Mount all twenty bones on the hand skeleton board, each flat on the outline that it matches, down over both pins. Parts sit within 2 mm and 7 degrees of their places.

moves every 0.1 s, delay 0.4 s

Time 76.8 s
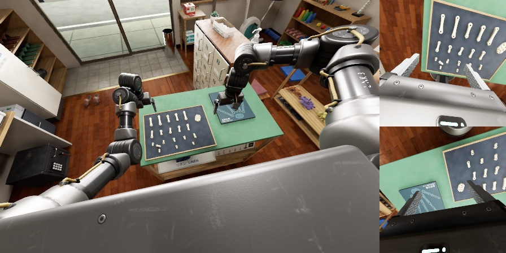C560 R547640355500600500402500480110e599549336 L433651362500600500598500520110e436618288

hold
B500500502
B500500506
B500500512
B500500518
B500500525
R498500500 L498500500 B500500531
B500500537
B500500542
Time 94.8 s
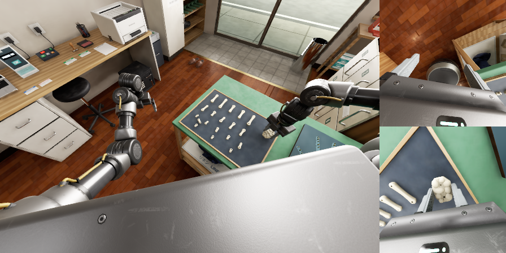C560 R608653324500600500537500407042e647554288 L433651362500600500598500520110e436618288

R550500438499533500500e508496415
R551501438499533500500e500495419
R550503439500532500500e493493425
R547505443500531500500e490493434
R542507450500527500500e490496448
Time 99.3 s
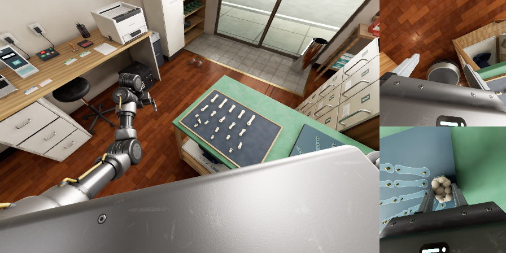C560 R656660266499600500435500424042e651551219 L433651362500600500598500520110e436618288

hold
R500500499500500499510
R500500499500500499509
hold
hold
R500499500
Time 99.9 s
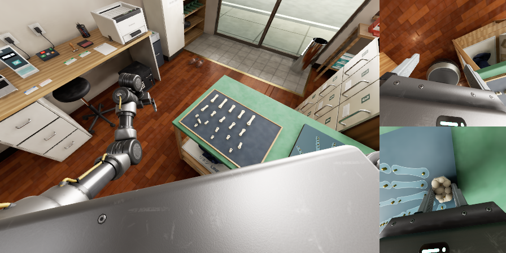C560 R656662266500600500435500424042e651552220 L433651362500600500598500520110e436618288

R500496500
R500491500
R500485500
R498481502
R494480507500497500500
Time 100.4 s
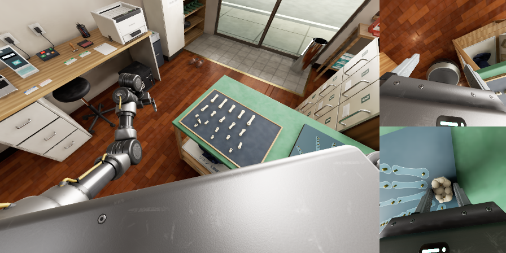C560 R656662266500600500435500424051e651552220 L433651362500600500598500520110e436618288

R487482515500494501500e502495507
R478488526500489501500e506501520
R470494538500484500476e510504535
R461498549500480500500e513505551
R455499555500477500500e510507564
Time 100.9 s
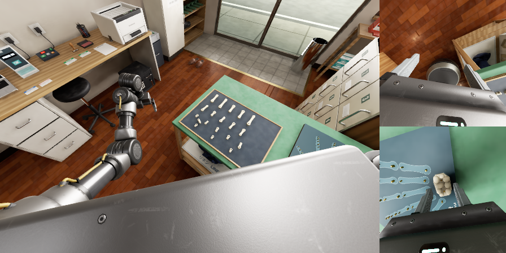C560 R655655267500600500436501424051e651548219 L433651362500600500598500520110e436618288

R451500560500475500500e508508574
R450500560500474500500e502508580
R450500560500474500500e496508582
R451499560500475500500
R450499561500475500500
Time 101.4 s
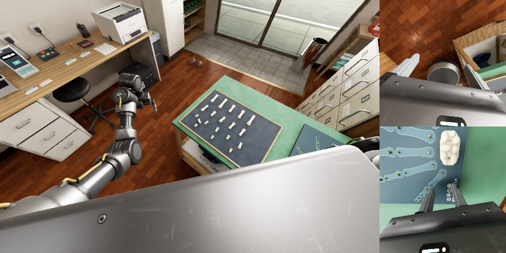C560 R638651288500600500462500407027e656550243 L433651362500600500598500520110e436618288

R450499561500475500500
R450500560500475500500
R450500560500474501500e463502572
R450500560500474500500e458500568
R451499560501474500500e453498564
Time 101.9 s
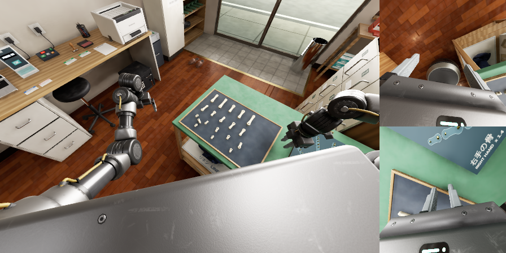C560 R616651315500600500500500400027e652553276 L433651362500600500598500520110e436618288

R451499560501475500500
R452499559501476500500
R453500557500476500500
R455502554500477500500
R462505545500481500500
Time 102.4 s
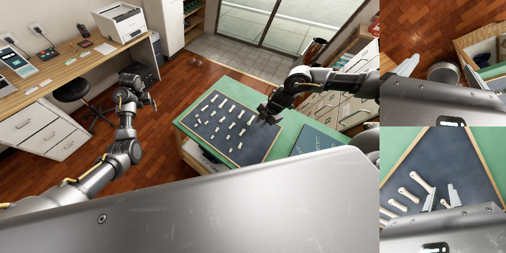C560 R592651344500600500542499409027e634554310 L433651362500600500598500520110e436618288

R471510534501486500500
R483516521501491500500
R491520512501495500500
R497521505501498500500
R499519502
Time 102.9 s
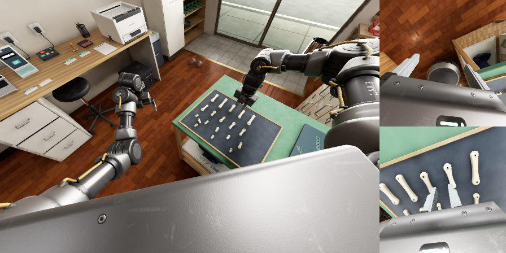C560 R571652370500600499573499432027e608554331 L433651362500600500598500520110e437618288

R500514500
R500509500
R500504500
hold
hold
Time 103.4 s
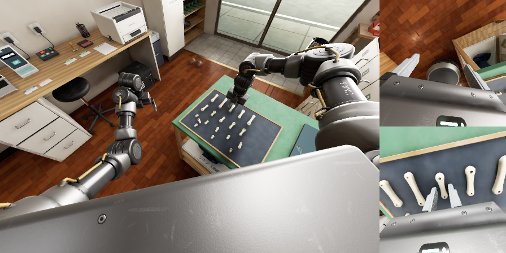C560 R566661376500600500579500438027e599560336 L433651362500600500598500520110e436618288

hold
R501500499500500500473
hold
hold
hold
hold
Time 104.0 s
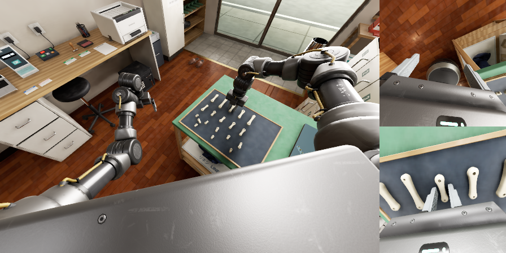C560 R566663376500600500579500438027e598562336 L433651362500600500598500520110e436618288

hold
R500497500
R500492500e500492501
R501486499500501500500
R502480497500502500500
R508477490500507500500
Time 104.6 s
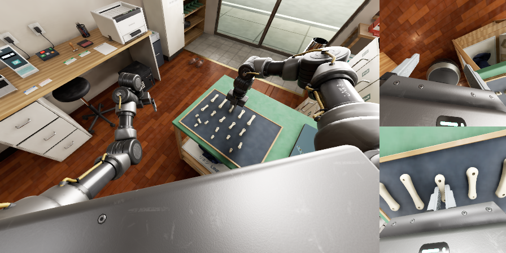C560 R566663376500600500579500438011e598562335 L433651362500600500598500520110e436618288

R516476482500513500500
R527480470499522500500
R536488460499530500500
R543495451500536500500
R547499447500539500500
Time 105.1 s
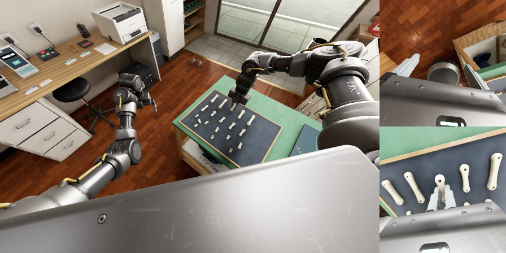C560 R569655373500600501573500432011e605556333 L433652362500600500598500520110e437618288

R548500445500540501500e552499451
R550500443499542501500e549496447
R550500443499542500500
R550500444499542500500
R550500444499542500500
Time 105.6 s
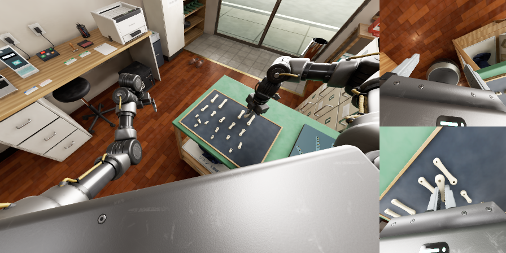C560 R589652351500600501524501403011e629555315 L433651362500600500598500520110e436618288

R549500444500542500500
R550500443500542500500
R550500443500542500500
R549501445500541500500
R548504445499540500500
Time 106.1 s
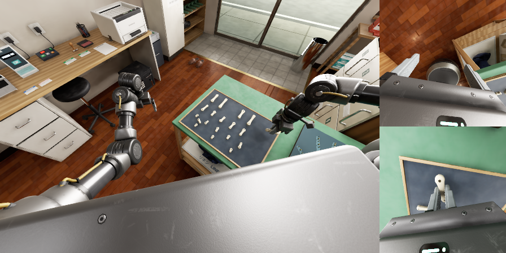C560 R613651324500600500455500411011e649553284 L433651362500600500598500520110e436618288

R546506448499539500500e504492437 Le500499500
R541509454500534500500
R532510464501527500500
R524510472500520499500
R514508483500512499500
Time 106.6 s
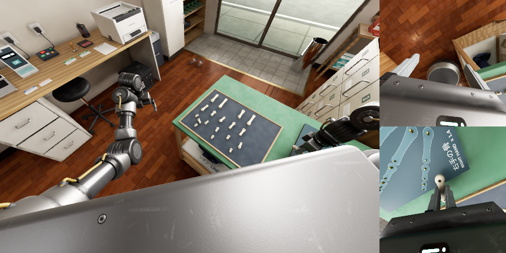C560 R634652299500600500411500454011e656550256 L433651362500600500598500520110e436618289

R507505492500506500500
R502503498
hold
hold
hold
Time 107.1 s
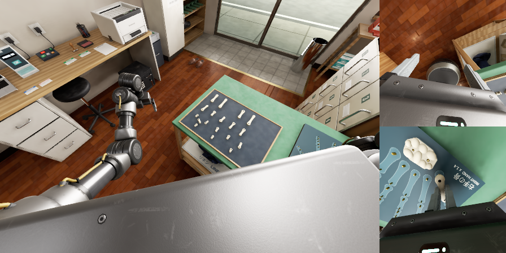C560 R647657285500600500401500489011e655548239 L433651362500600500598500520110e436618289

R500501500
R500503500
R500505500
R500505500
R500505500
R500506500
R499506500
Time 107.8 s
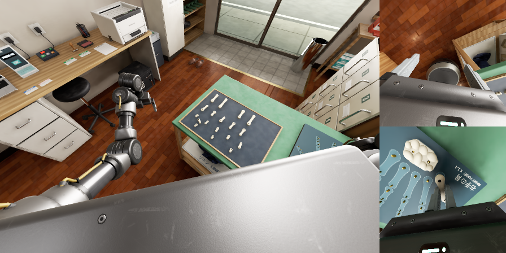C560 R647658285500600500401500489011e655548239 L433651362500600500598500520110e436618288

R500506499
R500504500
hold
hold
R500500500500500500510
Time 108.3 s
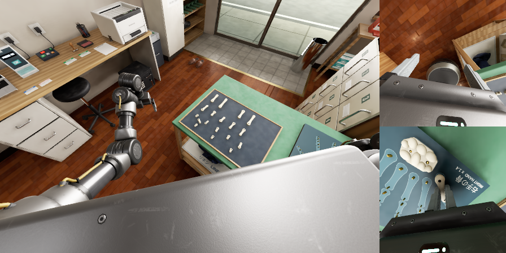C560 R647660285500600500401500489011e656549240 L433651362500600500598500520110e437618289

R500500500500500500508
hold
hold
hold
R500496499e499501495
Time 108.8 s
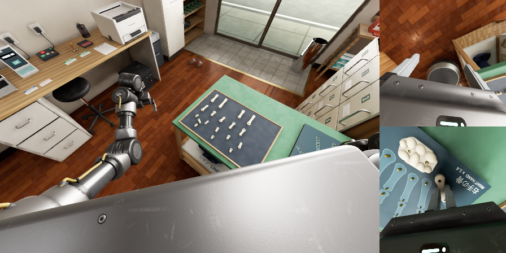C560 R647661285500600500401500489011e656549241 L433651362500600500598500520110e436618288

R500491500e499501493
R499485500
R498481501500499500500
R493480506500495500500
R488482514500491500500
R478487525500484500500
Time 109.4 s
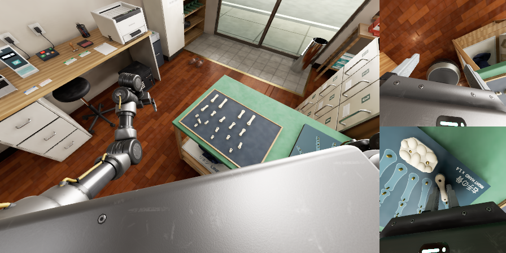C560 R647660285500600500401500489019e655550240 L433651362500600500598500520110e436618288

R469493535499478500507
R459498546499471500500
R453500552500466500500
R450500556500464500500
R449500556500463500500
